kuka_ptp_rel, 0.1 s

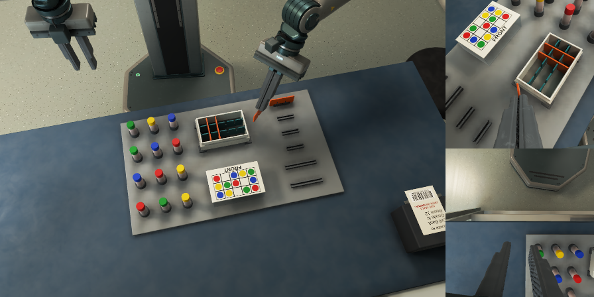R joints 109 38 -81 120 -66 100 -94, 463 -148 1054, 0 0 -100, 0 100 0, 28. L joints 119 72 -120 133 83 -55 24, 524 288 915, 39 -32 -87, -63 -77 0, 1. Torso joints 603. Base. Camera 1053 152 1791, -42 2 -91, 6 100 0

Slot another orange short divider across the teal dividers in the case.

R: PTP_REL {A1 -0.06, A2 0.03, A3 -0.03, A4 0.07, A5 -0.07, A6 -0.05, A7 0.02}
L: PTP_REL {A1 0.02, A2 -2.68, A3 -0.19, A4 1.18, A5 -3.24, A6 -1.68, A7 8.81}
L: GRIP(0.0)
